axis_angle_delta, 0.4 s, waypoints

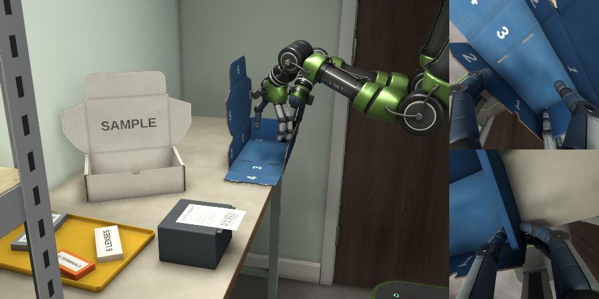R 552 -120 837, 23 4 -97, -19 -98 -9, 20, tips 0 -34 155, 12 1 143, -12 5 144. L 586 58 885, 8 4 -100, 75 -66 3, 106, tips 0 59 145, 12 -58 147, -12 -70 144. Base. Camera 371 1319 1279, 25 -91 -33, -96 -27 0

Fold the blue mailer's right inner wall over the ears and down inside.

right position: 0.0 -0.1 0.0; rotation: -0.69 0.71 -0.15 0.2; gripper: 0.5; thumb: 0.0 0.9 -0.1; index: 0.0 -0.3 -0.2; middle: 0.0 -0.8 -0.4
left position: 0.7 -2.6 -5.6; rotation: 0.72 -0.40 -0.56 11.8; gripper: 9.6; thumb: 0.0 0.0 0.0; index: 0.0 0.0 0.0; middle: 0.0 2.0 0.4
base: 0.0 0.0 0.0
